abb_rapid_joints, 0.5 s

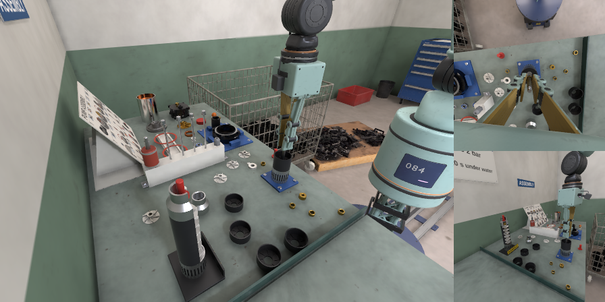R joints 37 29 117 0 34 -2, 552 -389 162, 0 1 -100, 57 82 0, 17. Torso joints 144. Base. Camera 1116 -163 508, -64 -53 -55, -63 78 -1
MoveAbsJ [36.8,29.1,117.3,0.2,34.0,-2.4], vmax, fine, tool0;
g_MoveTo 16.7;
Set_torso [143.9];
Set_base [0.0,0.0,0.0];

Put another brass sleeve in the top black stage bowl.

MoveAbsJ [36.7,31.2,118.6,0.2,30.2,-2.4], vmax, fine, tool0;
g_MoveTo 11.5;
Set_base [-0.1,0.1,0.0];
